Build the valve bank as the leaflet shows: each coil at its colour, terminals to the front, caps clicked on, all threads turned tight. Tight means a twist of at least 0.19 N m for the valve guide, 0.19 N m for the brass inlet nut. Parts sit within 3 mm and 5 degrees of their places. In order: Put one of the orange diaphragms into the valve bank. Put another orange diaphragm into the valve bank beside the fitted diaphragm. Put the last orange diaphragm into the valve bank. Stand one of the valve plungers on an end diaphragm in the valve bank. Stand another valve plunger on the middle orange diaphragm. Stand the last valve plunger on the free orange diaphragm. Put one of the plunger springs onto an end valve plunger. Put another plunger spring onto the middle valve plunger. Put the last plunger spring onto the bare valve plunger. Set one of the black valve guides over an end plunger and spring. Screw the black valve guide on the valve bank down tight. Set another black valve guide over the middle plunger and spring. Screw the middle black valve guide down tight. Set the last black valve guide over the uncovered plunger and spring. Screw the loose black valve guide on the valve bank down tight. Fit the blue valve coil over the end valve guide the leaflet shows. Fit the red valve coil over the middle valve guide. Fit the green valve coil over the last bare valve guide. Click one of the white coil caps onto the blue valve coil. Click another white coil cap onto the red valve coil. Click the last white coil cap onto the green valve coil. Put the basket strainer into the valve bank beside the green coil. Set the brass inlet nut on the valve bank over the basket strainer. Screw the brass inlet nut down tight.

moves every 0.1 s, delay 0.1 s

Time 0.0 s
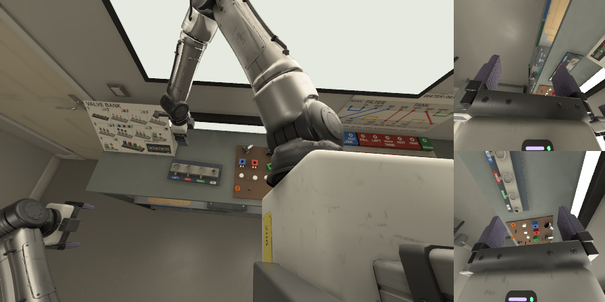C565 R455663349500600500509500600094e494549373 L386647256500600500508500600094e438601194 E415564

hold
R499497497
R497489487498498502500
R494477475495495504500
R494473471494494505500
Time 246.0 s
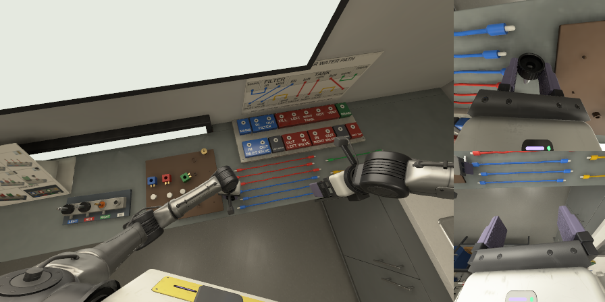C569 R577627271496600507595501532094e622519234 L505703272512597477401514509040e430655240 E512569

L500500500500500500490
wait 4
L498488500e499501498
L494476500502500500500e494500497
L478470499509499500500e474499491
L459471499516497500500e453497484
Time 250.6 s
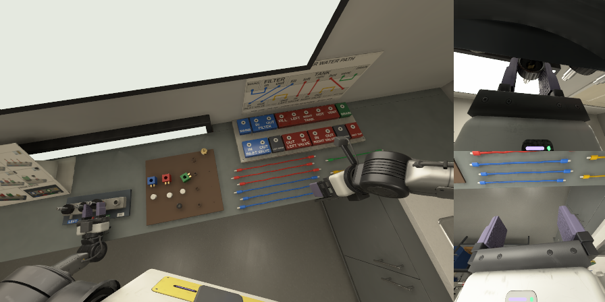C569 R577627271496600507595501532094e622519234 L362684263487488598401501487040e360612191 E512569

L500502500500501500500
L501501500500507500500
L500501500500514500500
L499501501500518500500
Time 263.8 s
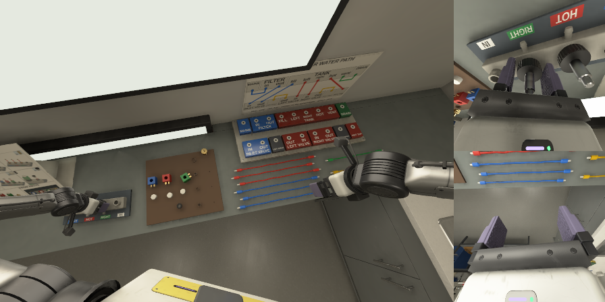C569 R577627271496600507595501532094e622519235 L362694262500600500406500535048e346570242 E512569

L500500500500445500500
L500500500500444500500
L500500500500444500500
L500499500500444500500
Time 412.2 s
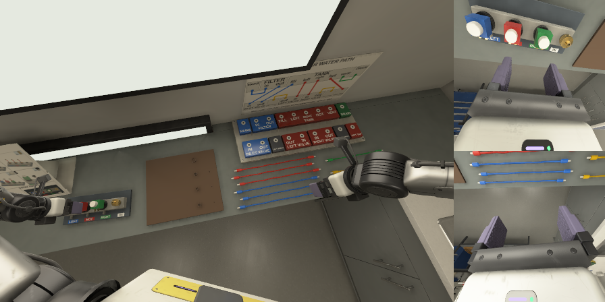C569 R577627271496600507595501532094e621519235 L356665256500600500599500513060e365540274 E512569

hold
hold
hold
hold
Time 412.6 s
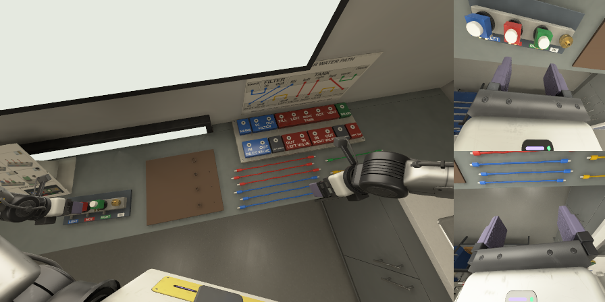C569 R577627271496600507595501532094e621519235 L356665256500600500599500513060e365540274 E512569

done
